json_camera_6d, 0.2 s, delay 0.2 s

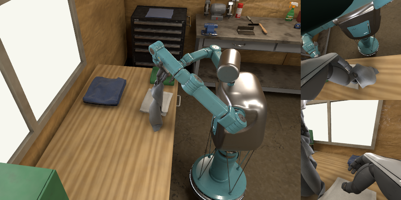R 116 -144 1654, -31 95 0, -95 -31 -2, 39, tips 15 20 124, 21 74 125, 4 74 125. L 48 -109 1396, -39 82 41, -78 -5 -63, 0, tips 23 -44 123, 21 -58 126, 3 -48 122. Base. Camera 1979, 1 -77 -64
{"right": {"position": [0.116, -0.144, 1.654], "rotation": [0.022, 0.003, -1.000, -0.951, -0.309, -0.021], "gripper": 0.039, "thumb": [0.015, 0.020, 0.124], "index": [0.021, 0.074, 0.125], "middle": [0.004, 0.074, 0.125]}, "left": {"position": [0.048, -0.109, 1.396], "rotation": [0.498, 0.564, -0.659, -0.776, -0.051, -0.629], "gripper": 0.000, "thumb": [0.023, -0.044, 0.123], "index": [0.021, -0.058, 0.126], "middle": [0.003, -0.048, 0.122]}, "base": [0.000, 0.000, 0.000]}

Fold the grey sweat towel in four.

{"right": {"position": [0.116, -0.144, 1.654], "rotation": [0.022, 0.003, -1.000, -0.951, -0.309, -0.021], "gripper": 0.039, "thumb": [0.015, 0.020, 0.124], "index": [0.021, 0.074, 0.125], "middle": [0.004, 0.074, 0.125]}, "left": {"position": [0.044, -0.105, 1.393], "rotation": [0.718, 0.454, -0.527, -0.638, 0.129, -0.759], "gripper": 0.000, "thumb": [0.021, -0.077, 0.104], "index": [0.019, -0.028, 0.111], "middle": [0.005, -0.042, 0.119]}, "base": [0.000, 0.000, 0.000]}
